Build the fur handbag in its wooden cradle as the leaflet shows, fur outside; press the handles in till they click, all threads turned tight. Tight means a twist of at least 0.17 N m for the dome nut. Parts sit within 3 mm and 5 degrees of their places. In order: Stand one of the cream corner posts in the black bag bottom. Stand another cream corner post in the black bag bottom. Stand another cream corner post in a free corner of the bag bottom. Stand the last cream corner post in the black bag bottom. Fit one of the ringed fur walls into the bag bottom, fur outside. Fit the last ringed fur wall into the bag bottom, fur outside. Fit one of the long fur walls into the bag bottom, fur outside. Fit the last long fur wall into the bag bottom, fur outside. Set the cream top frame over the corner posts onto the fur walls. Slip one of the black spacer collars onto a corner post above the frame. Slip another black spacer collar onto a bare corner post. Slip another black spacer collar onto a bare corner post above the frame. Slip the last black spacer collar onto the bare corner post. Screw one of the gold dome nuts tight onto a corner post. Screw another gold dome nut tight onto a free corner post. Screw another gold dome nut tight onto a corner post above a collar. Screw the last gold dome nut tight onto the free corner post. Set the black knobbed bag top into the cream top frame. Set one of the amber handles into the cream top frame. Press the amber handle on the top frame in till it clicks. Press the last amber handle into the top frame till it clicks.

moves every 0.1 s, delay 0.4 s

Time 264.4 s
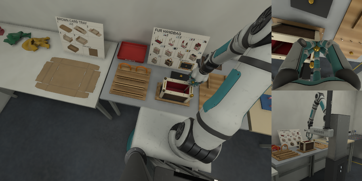C566 R600696350500600499548500412015t500484646i514495646m509512647r492512646l485495646e576545304

hold
hold
Rt500514493i481508487m490481487r509482488l519507488
Rt500505497i493503496m496493496r503494496l507502496
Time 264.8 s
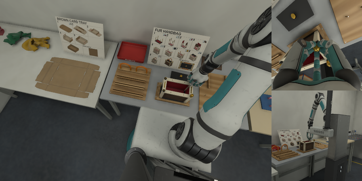C566 R600696350499600500478499402015t500484646i514495646m509512647r492512646l485495646e576545304

Rt500499500i500499500m500501500r500501500l499500500
hold
Rt500499500i500500499m500500499r499500500
Ri501500499m500500499r499500499l500500499
Rt500497499i503499499m502502499r498502499l498499499
Rt500497499l497499499
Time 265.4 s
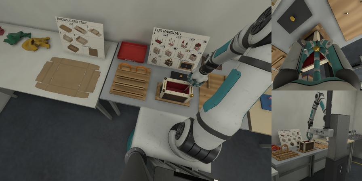C566 R600696350499600500475499403017t500482646i516495647m509513647r491513646l484495646e576545304

Rm502502500l497499500
Rt500499501i503499501m502503501r498502501
R500499499501497500500
R500498499501479500500l499500501
R500498498500459499500m501500500
